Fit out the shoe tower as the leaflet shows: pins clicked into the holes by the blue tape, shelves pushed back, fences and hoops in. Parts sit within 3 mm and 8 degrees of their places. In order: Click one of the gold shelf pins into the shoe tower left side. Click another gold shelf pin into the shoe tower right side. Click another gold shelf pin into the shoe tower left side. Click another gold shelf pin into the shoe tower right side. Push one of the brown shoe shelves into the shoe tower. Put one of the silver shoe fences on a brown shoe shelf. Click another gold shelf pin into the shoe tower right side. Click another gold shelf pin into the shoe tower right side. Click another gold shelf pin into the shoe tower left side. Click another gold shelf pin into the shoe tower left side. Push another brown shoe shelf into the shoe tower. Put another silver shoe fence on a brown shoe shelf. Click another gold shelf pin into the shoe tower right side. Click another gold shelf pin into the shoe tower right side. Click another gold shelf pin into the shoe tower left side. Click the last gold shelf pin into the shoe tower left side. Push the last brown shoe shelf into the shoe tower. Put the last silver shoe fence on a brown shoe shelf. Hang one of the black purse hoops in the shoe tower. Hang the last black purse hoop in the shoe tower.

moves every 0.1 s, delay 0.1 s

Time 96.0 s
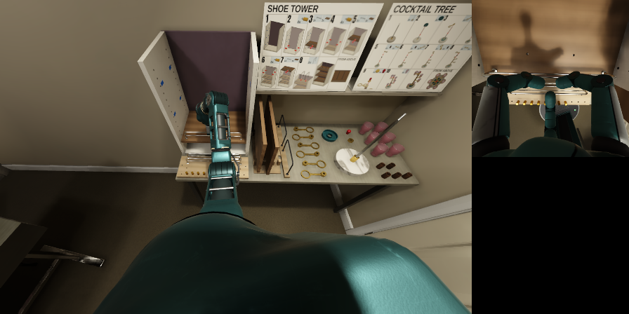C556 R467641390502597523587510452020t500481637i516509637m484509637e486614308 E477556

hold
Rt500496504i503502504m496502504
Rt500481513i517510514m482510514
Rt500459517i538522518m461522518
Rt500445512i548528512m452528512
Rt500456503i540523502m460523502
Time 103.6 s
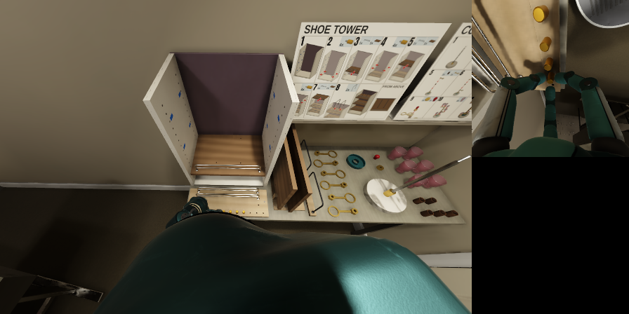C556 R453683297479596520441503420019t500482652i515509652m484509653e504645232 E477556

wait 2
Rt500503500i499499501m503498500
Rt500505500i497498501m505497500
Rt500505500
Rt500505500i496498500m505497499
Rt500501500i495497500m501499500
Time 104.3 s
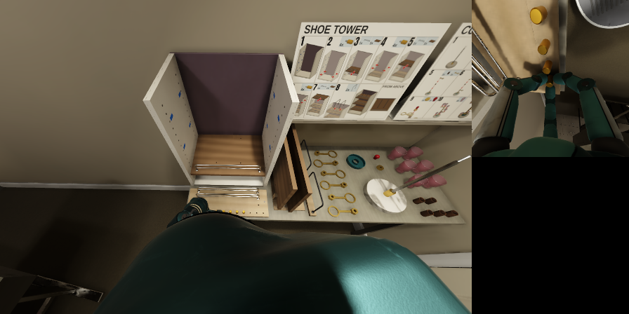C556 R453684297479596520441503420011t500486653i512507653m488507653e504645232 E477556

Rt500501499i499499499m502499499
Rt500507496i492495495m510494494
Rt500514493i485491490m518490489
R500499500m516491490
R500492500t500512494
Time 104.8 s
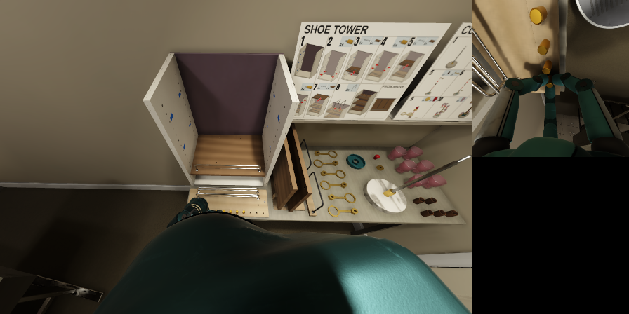C556 R453684297479596520441503420007t500488652i510506652m490506652e505645231 E477556

R500485500
R500481501
R501478501
R504471505502500498500
R509464511504501494500
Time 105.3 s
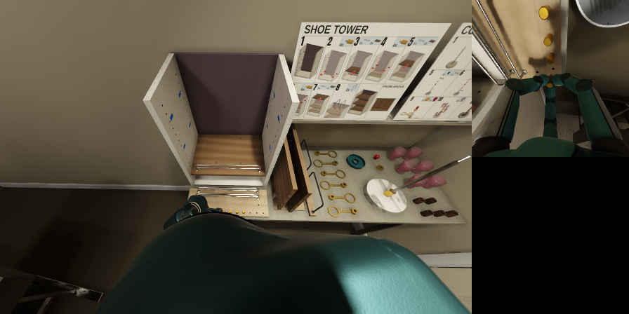C556 R453676298478596520441503420007t500488652i510506652m490506652e503645233 E477556

R516459521507501489500
R523459529510502485500t500513493i485491490m515491490
R528462535511502482500t500514493i483490489m517489489
R531467538512503479500t500516491i481489487m519488487
R533471541512503478500i480488486m520488486
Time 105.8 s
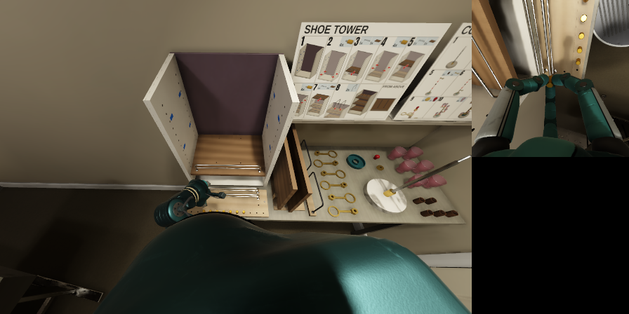C556 R463656310500594533442527423006t500488652i510506652m490506652e492646242 E477556

R534474543511503477500m520488486
R534477545510503476500t500516491m520488486
R534479546509503476500
R534482547508503476500
R533486549507503476500
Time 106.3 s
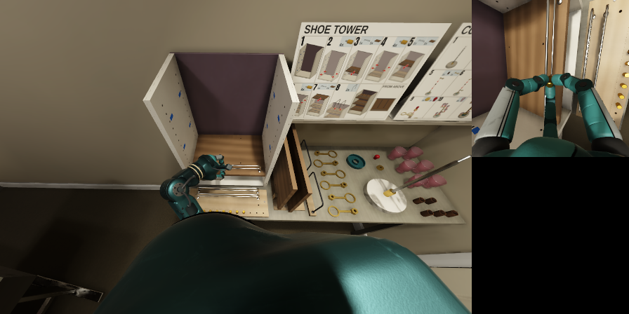C556 R483641334539578548457562434006t500488652i510506652m490506652e485645251 E477556

R533488551506503476500
R532490552504503476500
R530492553502505476500
R528494552500507476500
R525495548498509477500
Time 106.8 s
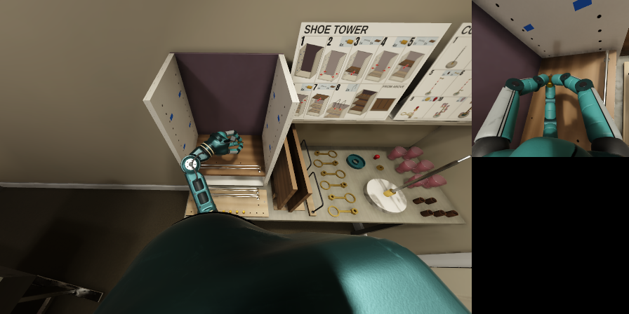C556 R502633361573549549485580442006t500488652i510506652m490506652e482642266 E477556

R521496542497510480500
R516498535497511483500
R513499527497512486500
R512499519497513489500
R513499512497512491500t500512494i487491491m513491492
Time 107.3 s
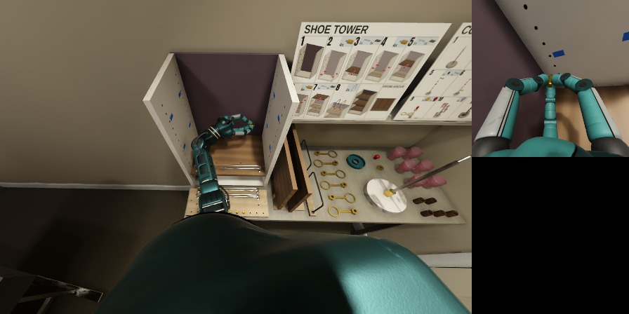C556 R514630381594520529502579439006t500488652i510506652m490506652e478629291 E477556

R517499506498509494500i487491491m513491492
R522500502499505497500i486491491m513491492
R522501500499502499500i486491491m514491492
R518501500i486491491m514491492
R509500500i486491491m514491491
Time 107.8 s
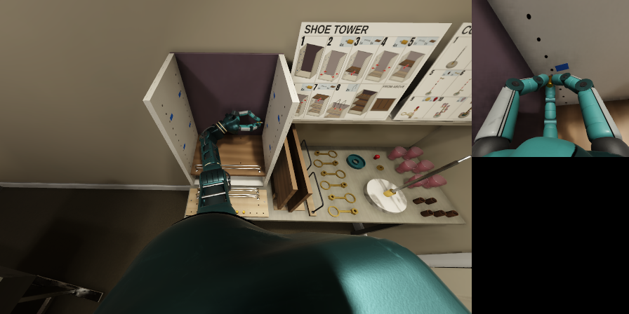C556 R524629384598511514501577436006t500488652i510506652m490506652e480619303 E477556

R502500500i486491491m514490491
Ri486491491m514490491
Ri486491491m514490491
Ri486491491m514490491
R501500500i486491491m514490491
R502500501500501499500i486491491m514490491
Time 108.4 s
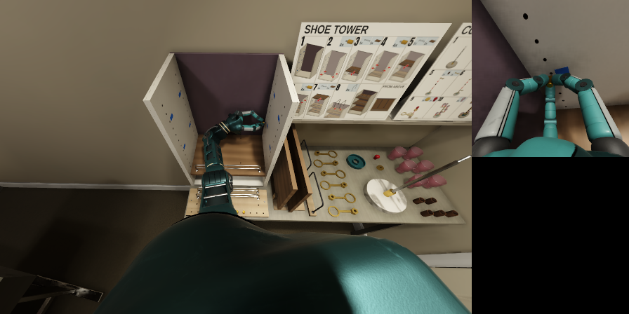C556 R526629384598511514501577436006t500488652i510506652m490506652e481620302 E477556

R504500501i486491491m514490491
R505500500i487491491m513490491
R506500499i487491491m513490491
R506500499i487491491m513490491
R505500499t500513493i485490490m515489490
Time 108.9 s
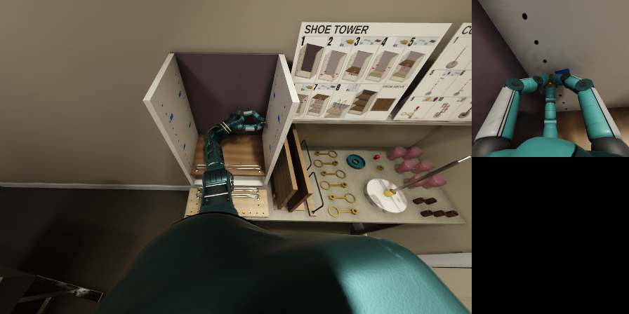C556 R528629385599510514501577436006t500488652i510506652m490506652e482619303 E477556

Rt500515492i483489488m517488489
Rt500517491i481487487m519487487
Ri481487487m519487487
R504500499t500520488i477485483m523485483
R509500499t500529479i467480469m534479469
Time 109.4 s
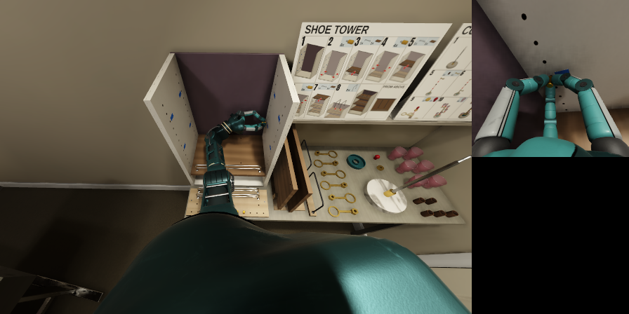C556 R529629384599510514501577436006t500488652i510506651m490506652e483619302 E477556

R514500498t500531478i465479466m536478466
R518501498i465479466m536478466
R520501497i465479466m536478466
R518501497
R516501497
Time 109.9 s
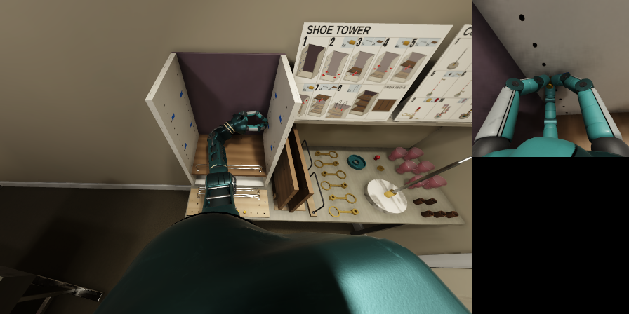C556 R532629384598510515502577436004t500489651i509505650m490506651e486621301 E477556

R508501498
R501500499
R500500499
R501500499m537479465
R501500499
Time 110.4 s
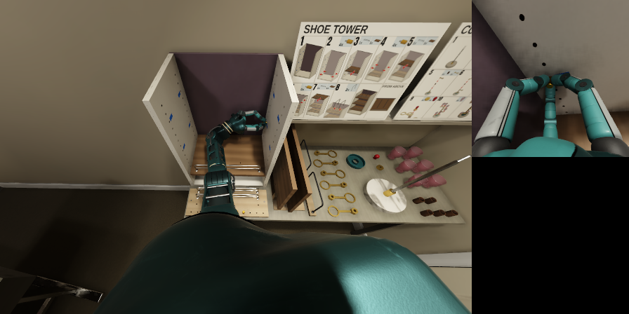C556 R529629384599510514501577436005t500489651i509505650m490506651e483620302 E477556

R500500499
hold
Rt500524485i472484477m530483476
R499500499t500508496i489494494m511493494
R497500500t500499500i501500500m500500501
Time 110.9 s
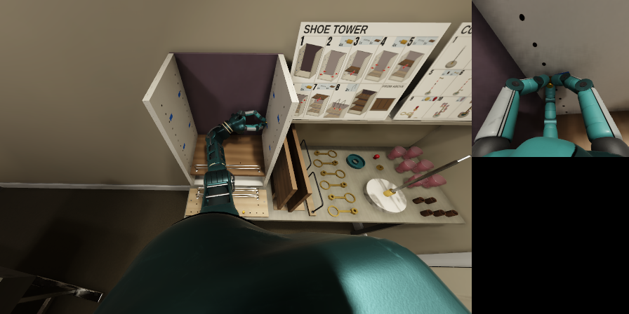C556 R529629384599510514501577436005t500489651i509505651m490506652e483619302 E477556

R491500500t500499500m499500500
R485500500t500499499i501500499m499501499
R480500500t500499499i501501499m499501499
R479500499500499501500m498501499
R480501496501498503500t500498501i503502501m497502501
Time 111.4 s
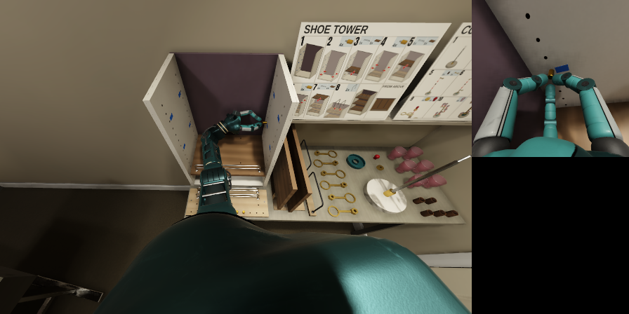C556 R523629385599510514501577436010t500486651i511506651m488507652e480618304 E477556

R482502491502497505500t500497501i503502501
R489503484503497509500m498501501
R495504476504497512500i502501501m498501500
R497505467505499516500
R498505458505501519500
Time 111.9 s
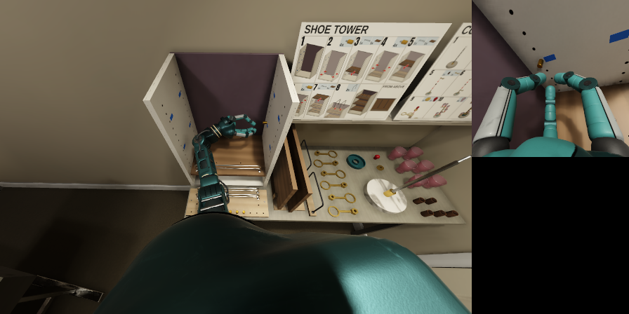C556 R516631376595525520491579440017t500483652i514508652m485508652e478627293 E477556

R498507450505503521500
R498509444505505523500
R497510442504507524500
R497513442503508525500
R496516442502508525500
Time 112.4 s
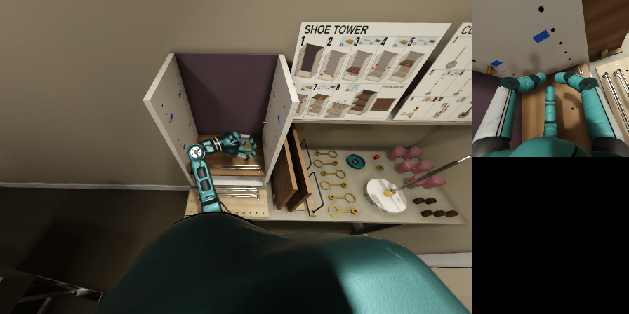C556 R514637348577561517454573449018t500483652i515509652m485509652e481639273 E477556

R496519443501508526500
R495523445500508526500
R495527446499509526500
R494531448498509525500
R494534452498508524500
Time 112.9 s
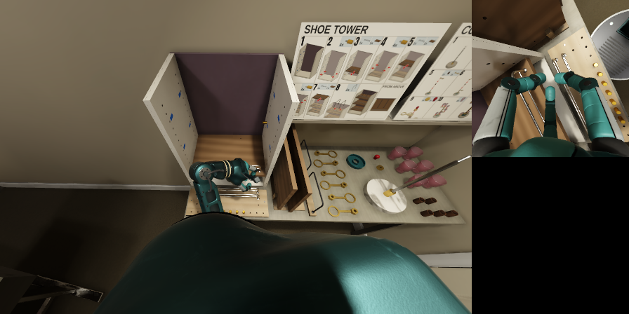C556 R510651317542590510420542458018t500483652i515509652m485509652e488645255 E477556

R494539458498508522500
R494543464497507519500
R495543474498505513500
R497539485499503508500
R499531493499502504500
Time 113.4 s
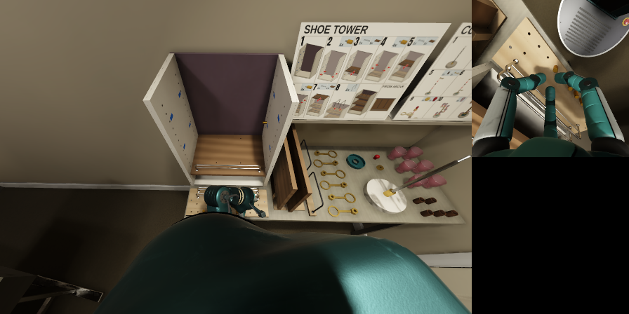C556 R506673298511599504406511467018t500483652i515509652m485509652e494646233 E477556

R500523498
R500518500
R500515501
R500509501
R500503500
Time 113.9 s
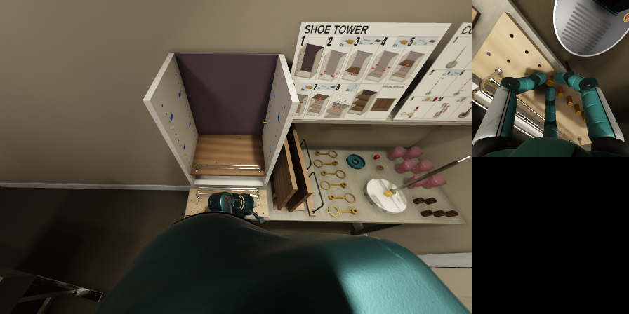C556 R506684297509600503406509468018t500483652i515509652m485509652e495645227 E477556

hold
hold
Rt500504500i496498500m504498500
hold
Rt500504500i496498500m504498500
Rt500504500i496498500m504498500
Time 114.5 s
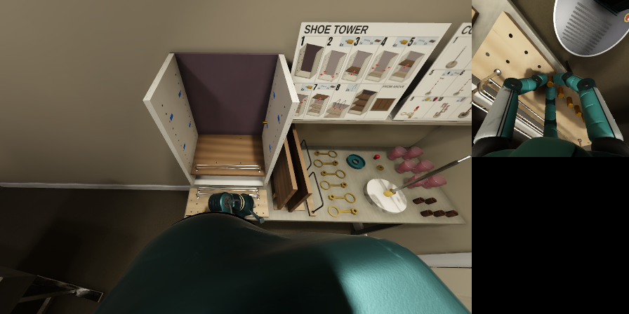C556 R506684297509600503406509468011t500486652i512507652m488507652e495645226 E477556

Rt500499500i499500500m504498500
Rt500499500m502499500
Rt500507496i491495495m508496495
Rt500513494i485491491m514492491
R500496500t500511495i486492492m513493492
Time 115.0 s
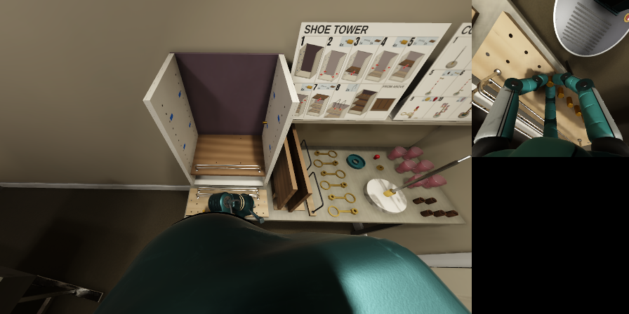C556 R506684297509600503406509468008t500487652i511506652m490506652e495645226 E477556

R500489500t500512495i485491491m514492491
R500482500
R500479500
R500472504499497497500t500511494
R500463509499494491500
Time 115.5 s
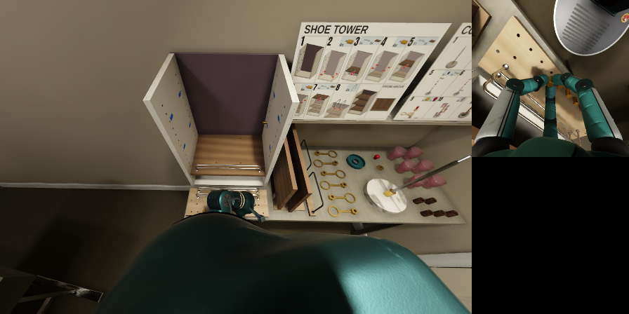C556 R506676297509600503406510467006t500488652i510506652m491505652e494645228 E477556

R498458517498490483500
R496456526496485475500t500513493i482490489m516491490
R495459532494483469500t500515492i480489487m518490488
R495465535493484466500t500516491i479488485m520489486
R495470535492485465500
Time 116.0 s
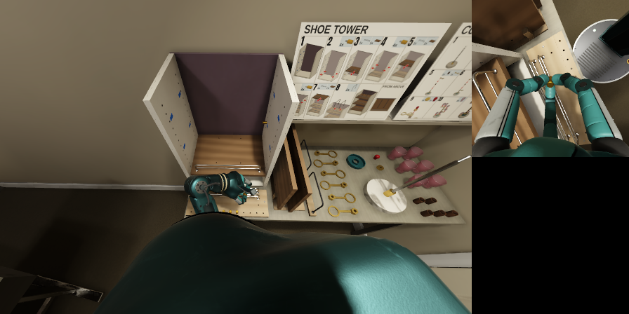C556 R506652311554584503432546443006t500488652i510506652m491505652e488646249 E477556

R495473535491486466500
R497476535491487466500m519489487
R499477536490489465500
R502478536489492465500
R507480535489495466500
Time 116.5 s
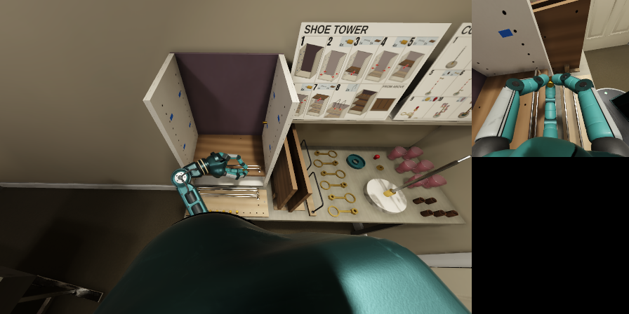C556 R506638329591540507479561423006t500488652i510506652m491505652e483644257 E477556

R516484530490498471500
R525488524491501478500
R530491516494502485500
R531495509497502491500
R528498503498501496500t500514493i482491489m516492490
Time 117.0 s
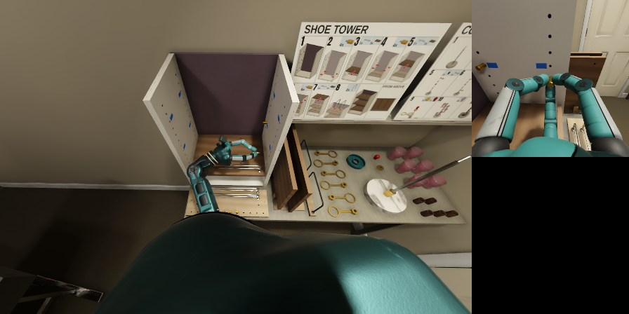C556 R517629342600499504504551414006t500488652i510506652m491505652e483643263 E477556

R522499500t500511494i484493491m513493492
R514500500i484493491m513493492
R506501500i484493491m513493492
Ri484493491m513493492
Ri484493490m513494492
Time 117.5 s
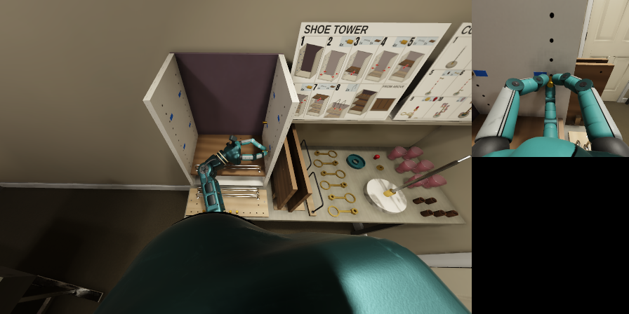C556 R525629342600497503504549413006t500488652i510506652m491505652e486643262 E477556

Ri484493490m513494492
Ri484493490m514494492
R502500499501499500500i484493491m514494492
R504500499i484493491m514494492
R505499500500500499500i484493491m514494492
R505499500i484493490m514494492
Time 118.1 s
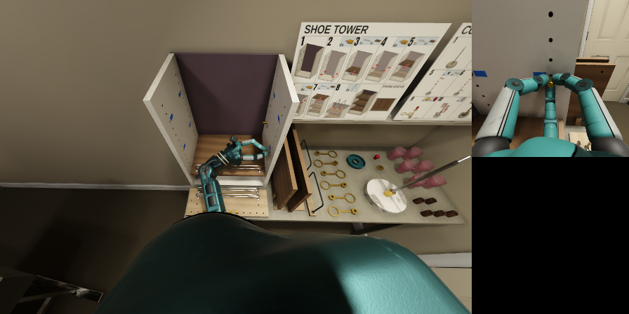C556 R526629342600497504505550414006t500488652i510506652m490505652e487643261 E477556

R506500500i484493491m514494493
R506500499t500513493i482492489m516493491
Rt500515492i480491487m518491489
Rt500517491i478490486m520490488
Ri478490486m519490488
